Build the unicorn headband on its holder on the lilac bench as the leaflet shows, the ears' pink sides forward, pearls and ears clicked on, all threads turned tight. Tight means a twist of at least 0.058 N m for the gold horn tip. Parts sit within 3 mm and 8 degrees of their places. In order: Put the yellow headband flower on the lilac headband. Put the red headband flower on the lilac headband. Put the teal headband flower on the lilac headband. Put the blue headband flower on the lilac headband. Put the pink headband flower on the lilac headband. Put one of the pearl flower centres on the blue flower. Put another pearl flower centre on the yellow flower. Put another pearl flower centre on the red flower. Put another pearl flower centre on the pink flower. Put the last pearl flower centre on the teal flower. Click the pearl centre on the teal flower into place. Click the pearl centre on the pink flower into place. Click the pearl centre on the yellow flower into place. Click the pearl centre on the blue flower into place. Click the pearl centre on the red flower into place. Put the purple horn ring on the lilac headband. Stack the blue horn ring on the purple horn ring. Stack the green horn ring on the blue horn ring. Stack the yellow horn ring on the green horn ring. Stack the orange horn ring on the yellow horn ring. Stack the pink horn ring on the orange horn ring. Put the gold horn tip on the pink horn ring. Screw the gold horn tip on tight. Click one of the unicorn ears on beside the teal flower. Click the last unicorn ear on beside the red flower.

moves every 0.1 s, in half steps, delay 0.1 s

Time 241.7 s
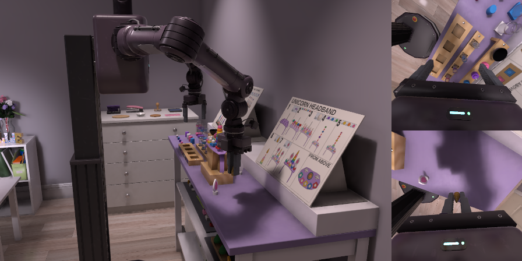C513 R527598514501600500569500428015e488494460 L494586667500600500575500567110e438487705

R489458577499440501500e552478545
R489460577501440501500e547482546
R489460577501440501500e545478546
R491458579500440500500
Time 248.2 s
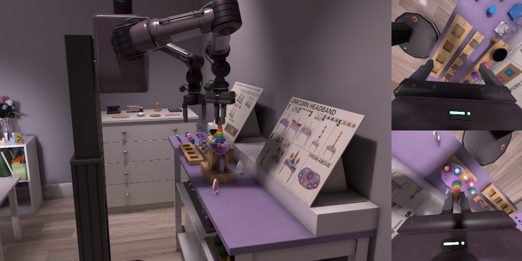C513 R521572581500600500420500560015e517475513 L494586667500600500575500567110e438486705

R499500499500596500510
R497500497501558501509
R497500497503520500500
hold
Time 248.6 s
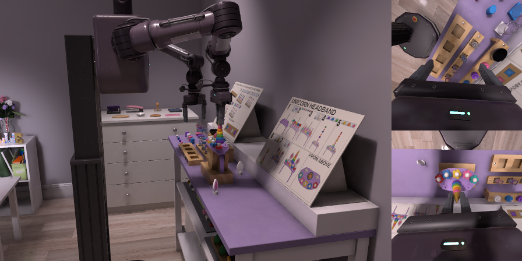C513 R521572581500600499469501595015e518478512 L494586667500600500575500567110e438487705

R497500497500500500500
Re500494506
R499498499
hold
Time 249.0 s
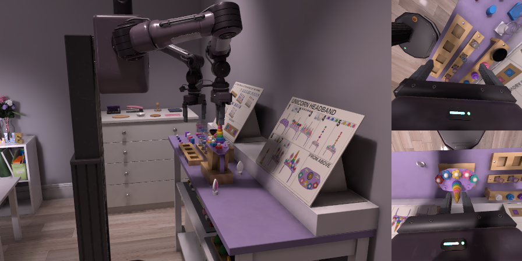C513 R521572581500600500473500596024e518478512 L494586667500600500575500567110e438487705

hold
hold
R497498497500456500500
R497498497500412500500
R499500499500396500500e497478508
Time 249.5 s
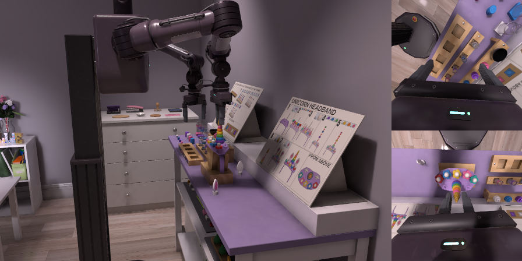C513 R521572581500600500460500592024e517477512 L494586667500600500575500567110e438487705

R499500499500396500500
R497498497500396500500e495476510
R499498496500396500500
R500498497500396500500e494476511
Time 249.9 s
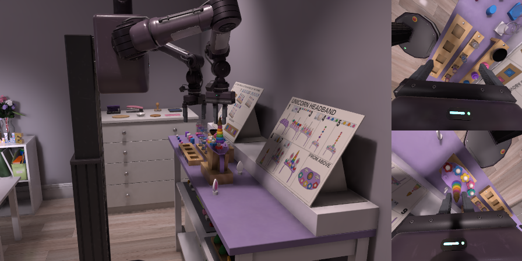C513 R520572581500600500406500535024e516472514 L494586668500600500575500567110e438486705

R497500497500396500500
R497500497500396500500e492474512
R499498499500396500500
R499498499500398500500
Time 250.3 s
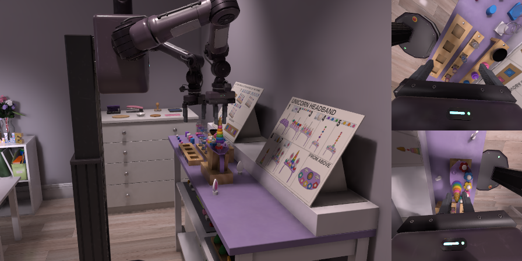C513 R521572581500600499409500458024e515466516 L494586667500600500575500567110e438487705

R497498497500398500500e491476514
R497498497501396501500
R497498497501396501500e488474516
R499500499501396499500
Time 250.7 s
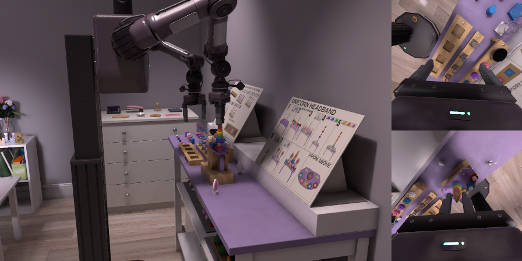C513 R521572581500600499467499406024e513461519 L494586668500600500575500567110e438487705

R500498497501396499500e494486511
R497498497500396500500e498496507
R497500497500398500500e501502504
R500500497500396500500e501502504
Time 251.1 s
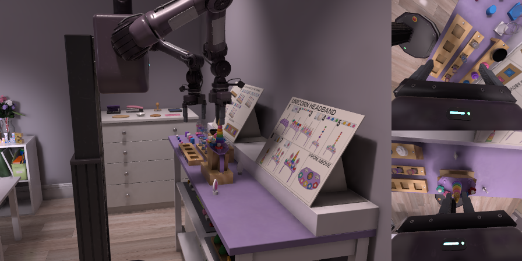C513 R521572581500600500544500410024e511457521 L494586668500600500575500567110e438486705

R500498497500396500500e504508499
R497498497500396500500
R497500497500396500500e501504501
R497500497500396500500
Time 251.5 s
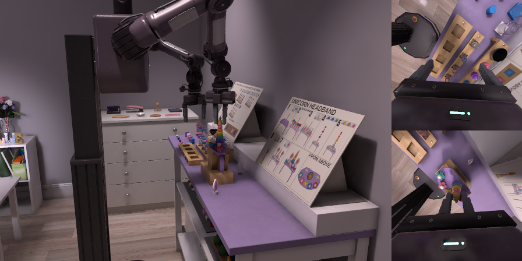C513 R521572581500600500595500469024e511457521 L494586667500600500575500567110e438486705

R497500497501396501500e503504500
R499498499500396500500
R500498497500398500500e503504500
R497498497500396500500
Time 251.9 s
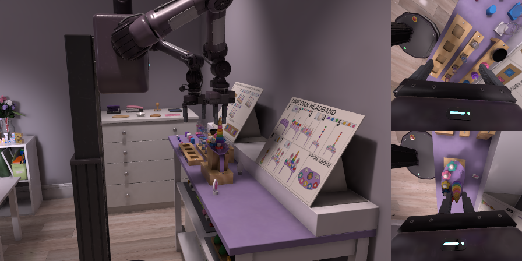C513 R521572581500600500589500546024e511456522 L494586667500600500575500567110e438486705

R497500497500404500500
R499498499500440500500
hold
hold
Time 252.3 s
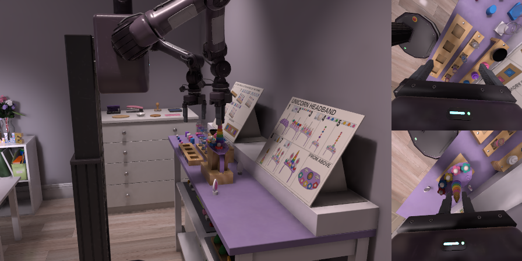C513 R521572581500600500542500591024e510455523 L494586667500600500575500567110e438486705

R499500496
hold
hold
R497498497500500500476
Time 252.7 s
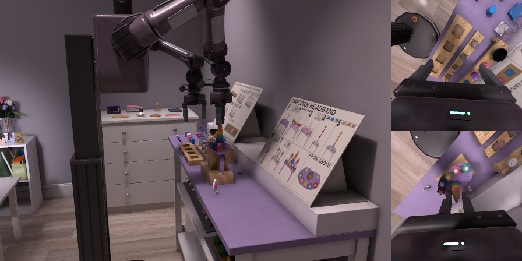C513 R521572581500600500541500591024e510455523 L494586667500600500575500567110e438486705

hold
hold
hold
hold
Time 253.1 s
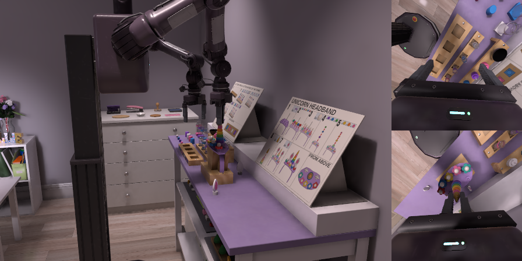C513 R521572581500600500541500591015e510455523 L494586667500600500575500567110e438486705

hold
R497500497
R496502498
R496502498500522500500
R496502498500564500500
R497502497501592501500
R497502497503600500500
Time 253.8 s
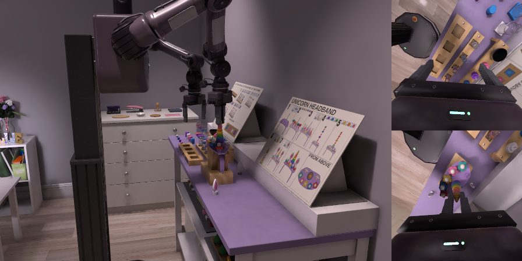C513 R520572581500600499568500574015e511456522 L494586667500600500575500567110e438486705

R497502497500602500500
R499502499500602500500
R499502499500604500500
R499502499500604500500e510526491
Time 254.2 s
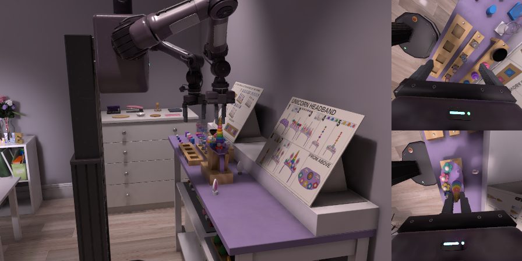C513 R520572581500600500600500505015e514463518 L494586667500600500575500567110e438486705

R499502499500602500500
R499502499501602499500
R499502499501602499500
R499502499500602500500e507524493
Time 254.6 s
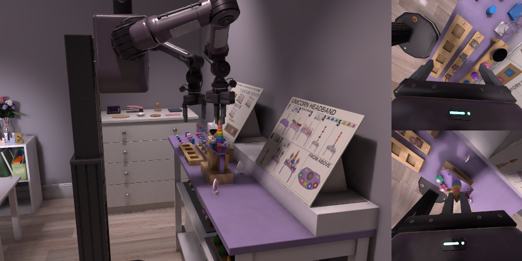C513 R520572581500600500575499434015e515468515 L494586667500600500575500567110e438486705

R499502499501602501500
R497502497500604500500
R497502497500604500500e506522495
R500502497500602500500
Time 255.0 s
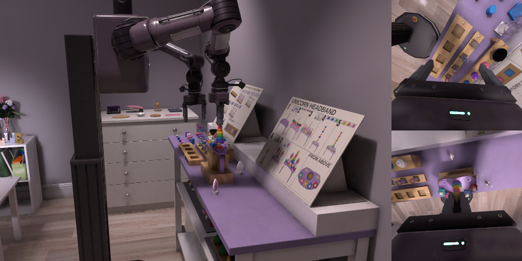C513 R520572581500600500506500400015e517474513 L494586668500600500575500567110e438486705

R497500497500602500500e501504501
R497500497500602500500e500498503
R499500499500602500500e500500503
R499500499500602500500e500498503
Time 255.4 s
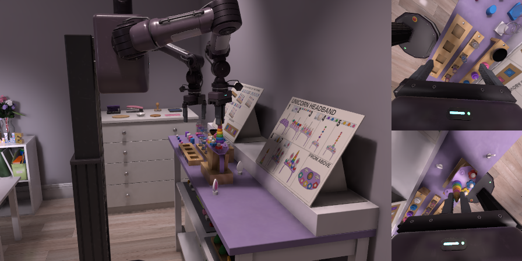C513 R520572581500600500435500424015e517475513 L494586667500600500575500567110e438486705

R497500497500602500500
R497500497500602500500e501502501
R500500497500602500500e500496506
R499500499500600500500e501504501
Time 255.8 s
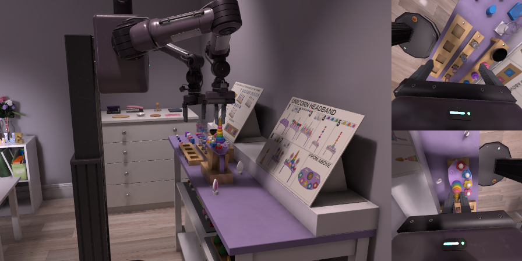C513 R520572581500600500400500492015e517475513 L494586667500600500575500567110e438486705

R497500497500600500500e500498503
R497500497500602500500
R497500497500602500500e503514497
R499500499501600501500
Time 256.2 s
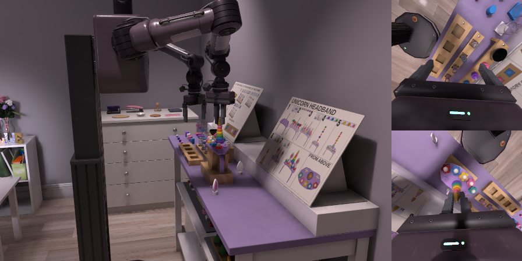C513 R520572581500600500424500565015e517475513 L494586668500600500575500567110e438486705

R499500499501578501510
R497500497500538500509
hold
hold
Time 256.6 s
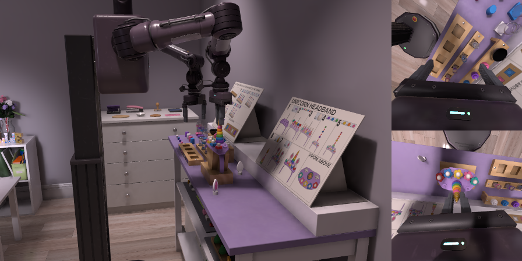C513 R520572581500600499460500592015e518479512 L494586667500600500575500567110e438487705

hold
hold
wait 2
R499498499501454499500e498486504
R499498499501408499500
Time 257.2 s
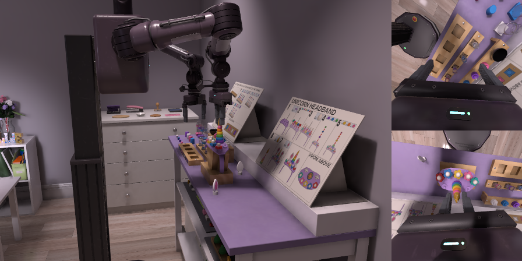C513 R520572581500600500460500592024e518479512 L494586667500600500575500567110e438487705

R497498497500394500500
R497500497500392500500e495476513
R499500499500392500500
R499498499500392500500
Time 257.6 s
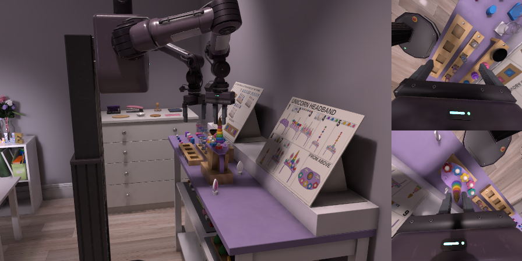C513 R520572581500600500408500539024e517474513 L494586667500600500575500567110e438486705

R500498497500392500500e494476511
R499498496500392500500
R497498497500394500500
R497500497500394500500e492474515
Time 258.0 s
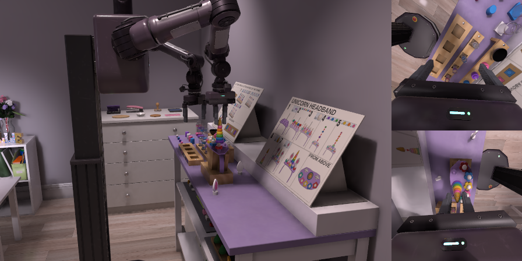C513 R521572581500600500409500458024e515468515 L494586667500600500575500567110e438487705

R497500497500392500500
R499498499500392500500
R499498499500392500500e489474518
R499498499503392500500
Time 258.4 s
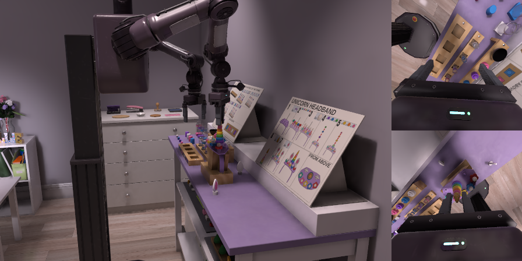C513 R520572581500600499469499405024e514463518 L494586667500600500575500567110e438486705

R497498497501394499500e486474518
R497498497500394500500e494484514
R497498497500392500500e498496507
R500500497500392500500e503506500
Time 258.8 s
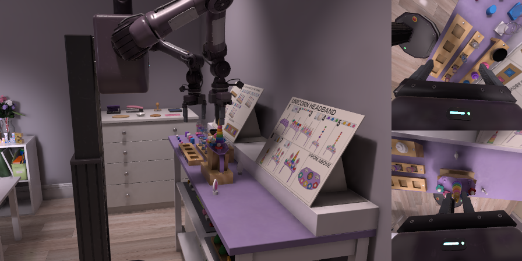C513 R520572581500600500549500413024e511457521 L494586667500600500575500567110e438486705

R500500497500392500500
R499500499500394500500e501502501
R497498497500394500500
R497498497500392500500e503504500
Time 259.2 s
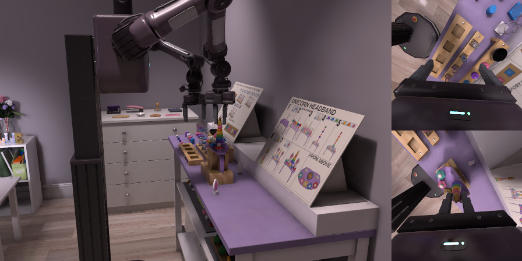C513 R521572581500600500597500477024e511457522 L494586667500600500575500567110e438487705

R497498497500392500500e504506499
R497500497501392501500e503506500
R499500499500392500500e500500503
R499500499500400500500e501504501
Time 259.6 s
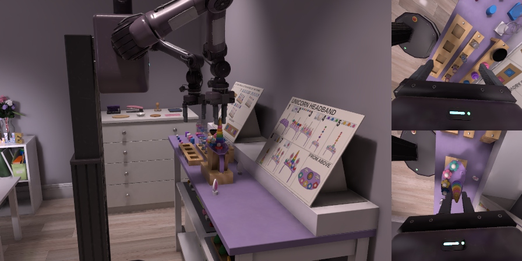C513 R520572581500600500583500556024e511457521 L494586667500600500575500567110e438486705

R497498497500438500500
hold
R497498497500498500500
R499500499
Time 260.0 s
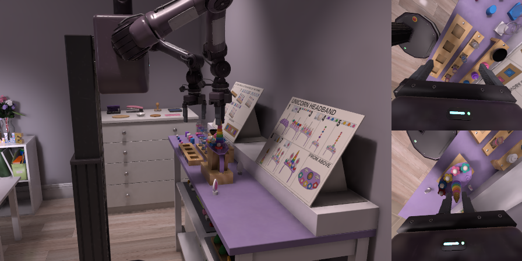C513 R520572581500600500548500588024e511457521 L494586668500600500575500567110e438487705

R500500497
R499500496500500500476
R497498497
hold
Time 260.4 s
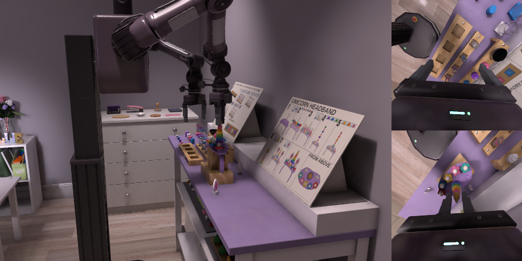C513 R520572581500600500548500588024e511457521 L494586667500600500575500567110e438487705

hold
hold
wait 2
R499500499
R499502499500508500500
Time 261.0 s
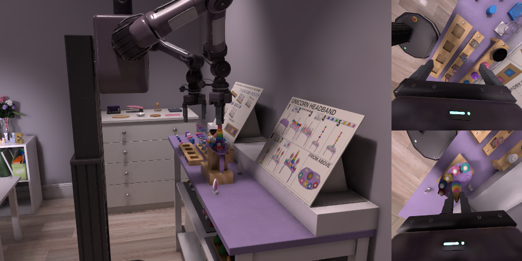C513 R520572581500600500548500588015e511457521 L494586667500600500575500567110e438487705

R499502499500546500500
R499502499500586500500
R500502497500604500500
R499502496501610499500
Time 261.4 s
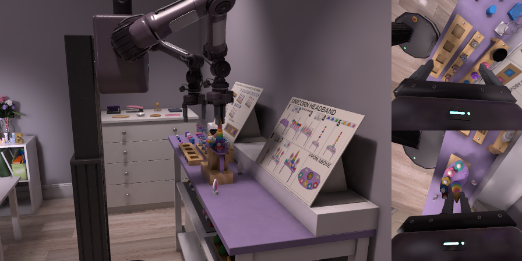C513 R520572581500600500580500559015e512460520 L494586667500600500575500567110e438487705

R497502497501610499500
R497502497500610500500
R499502499501610501500e510528491
R499502499501608501500
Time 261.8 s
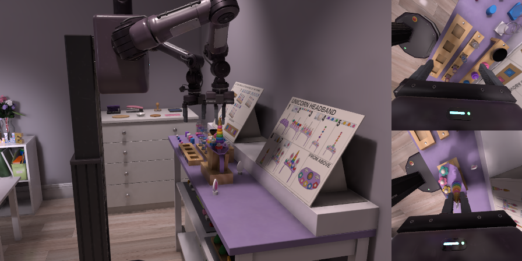C513 R520572581500600500598500480015e515466516 L494586667500600500575500567110e438487705

R497502497500610500500
R497502497500610500500
R497500497500608500500e506524495
R497500497500610500500
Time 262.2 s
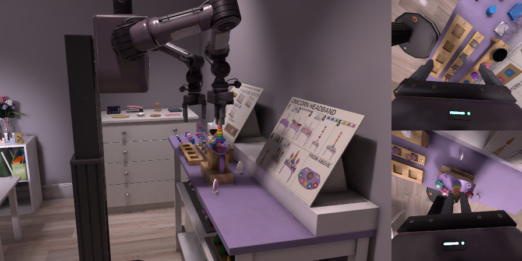C513 R520572581500600500552500414015e517472514 L494586668500600500575500567110e438486705

R497500497500610500500
R497500497500608500500e501504501
R499500499501608501500e500496503
R499500499501608499500e500498503
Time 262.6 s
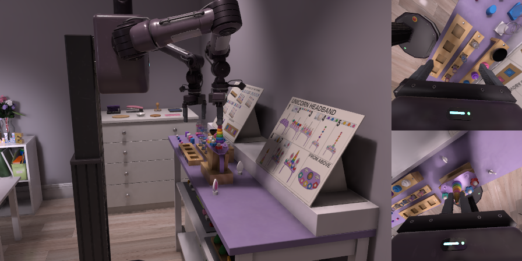C513 R520572581500600499471499404015e517475513 L494586667500600500575500567110e438487705

R499500499501608499500e500498503
R499500499500606500500
R499500499500608500500e501502501
R497500497501608499500e500500500
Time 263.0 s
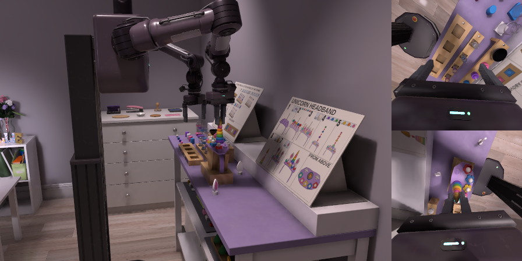C513 R520572581500600499410500456015e517476513 L494586667500600500575500567110e438486705

R497500497501608499500e500504500
R497500497500608500500e500498500
R499500496501608501500
R497500497500608500500e501504501
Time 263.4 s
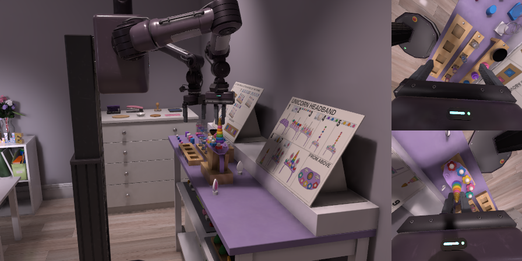C513 R520572581500600500407500537015e517475513 L494586668500600500575500567110e438487705

R499500499500608500500e500496506
R499500499500600500510
R499500499500562500509
hold
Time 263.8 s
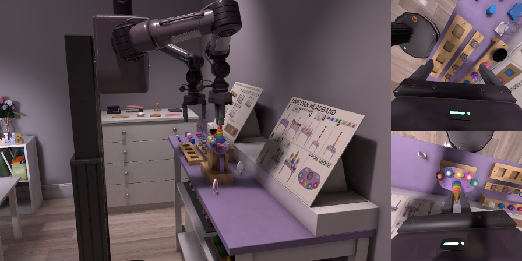C513 R520573581500600499458501591015e517476513 L494586667500600500575500567110e438487705

hold
hold
hold
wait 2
R499498496500456500500e498486504
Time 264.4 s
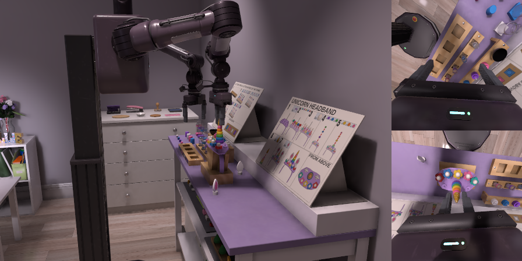C513 R520573581500600500461500592024e518477512 L494586667500600500575500567110e438487705

R499498496500410500500
R497498497500396500500e495476510
R496500498501396501500
R499500499500394500500e495478510
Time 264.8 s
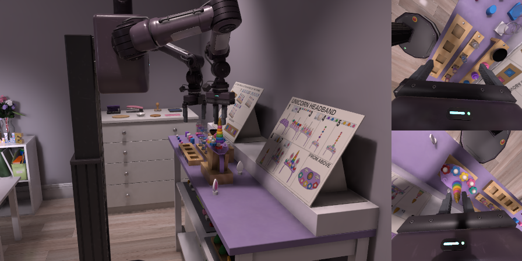C513 R520573581500600500414500550024e517473513 L494587667500600500575500567110e438486705

R500498497501394499500
R497498497500394500500e494476511
R497500497500396500500
R499498499500396500500e491472517
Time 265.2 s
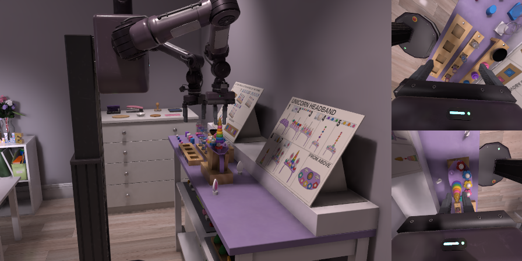C513 R520573581500600500404500472024e516468515 L494586667500600500575500567110e438486705

R497498497500394500500
R497498497500394500500
R499500496500394500500e489474518
R500500497501394499500
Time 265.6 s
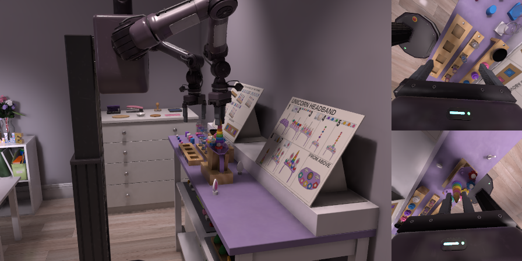C513 R520573581500600500454499411024e514463518 L494586668500600500575500567110e438487705

R499498499501396499500
R497498497500396500500e497492508
R497498497500394500500
R499498499500394500500e501502504
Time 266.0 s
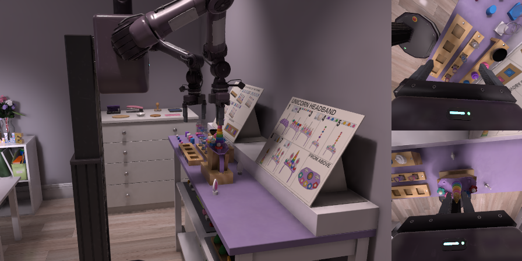C513 R520573581500600500532500405024e511458521 L494586667500600500575500567110e438487705

R499500499500394500500
R497500497500394500500e503504500
R497498497500394500500e503506500
R497500497500396500500e503506500
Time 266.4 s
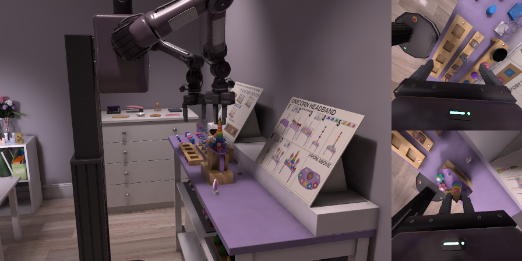C513 R520573581500600500591500459024e511457521 L494586668500600500575500567110e438486705

R500498497500396500500e500500503
R499498499500394500500e501502501
R499498499500394500500
R497500497500394500500e501502501
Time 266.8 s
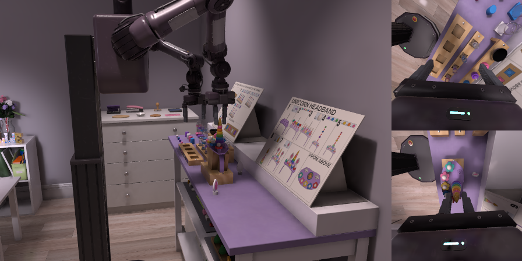C513 R520573581500600500593500537024e511457521 L494586667500600500575500567110e438486705

R497500497500402500500
R499500496501440501500
R500498497500480500500
R499498499
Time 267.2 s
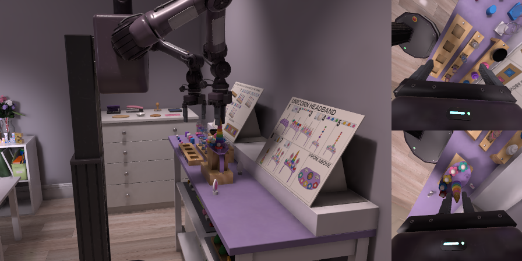C513 R520573581500600500558500581024e511456522 L494586667500600500575500567110e438486705

R499498499500500500500
hold
hold
R497498497500500500495
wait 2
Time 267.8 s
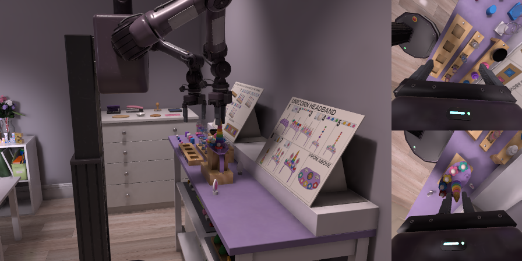C513 R521573581500600500558500582024e511456522 L494586667500600500575500567110e438486705

hold
hold
R497500497500500500495
hold
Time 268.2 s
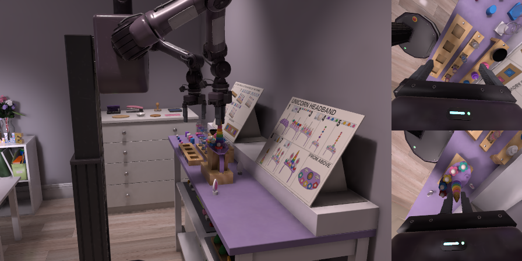C513 R520573581500600500558500582015e510456522 L494586667500600500575500567110e438486705

R497500497500500500495
hold
R497500497500500500495
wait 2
R497502497500508500500
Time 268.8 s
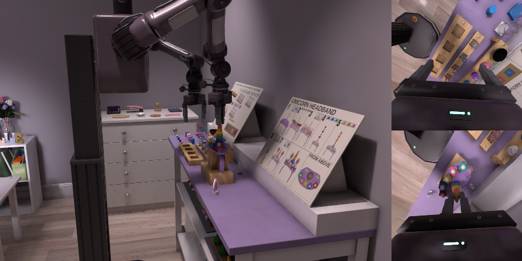C513 R520573581500600500558500582014e510456522 L494586667500600500575500567110e438486705

R497502497500544500500
R499502499500582500500
R499502499501600501500
R499502499501604499500
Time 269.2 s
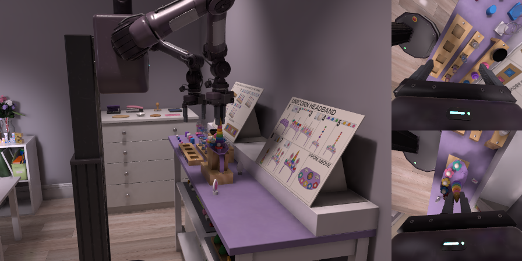C513 R520573581500600499586500551014e512459521 L494586667500600500575500567110e438486705

R499502499501606499500
R499502499500606500500e512526489
R500502497500604500500
R500502497500604500500
